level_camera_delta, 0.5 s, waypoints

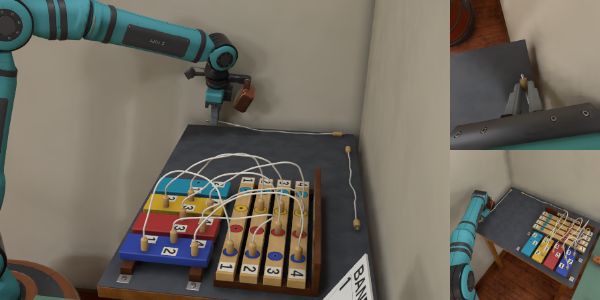R -32 606 1480, -7 97 24, 15 -23 96, 12. Base. Camera 642, 0 43 90, 100 0 0

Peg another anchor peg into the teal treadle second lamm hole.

R500455492498504496488 B500500500
